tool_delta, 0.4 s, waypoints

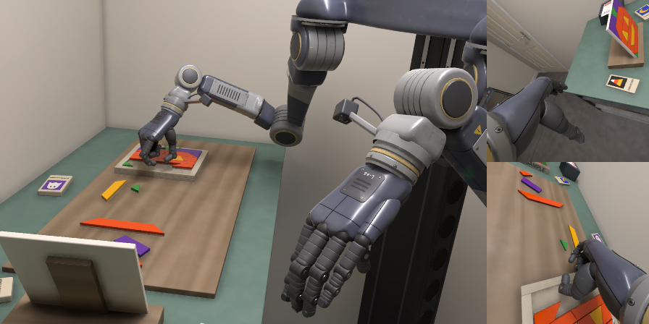R -181 464 1188, 6 100 -5, -69 1 -72, 15, tips 17 26 107, 17 68 108, 7 44 72, -10 40 64, -21 39 57. L 123 319 492, 0 100 0, 80 0 60, 96, tips 15 12 123, 21 -106 124, 4 -106 125, -13 -107 122, -28 -104 102. Base. Camera 517, 2 35 94, 100 -7 0

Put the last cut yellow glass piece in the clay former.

R498575502496495563499t500499500i500500500m500499501r500500502l501500502 L500500500500500500500 B500500500
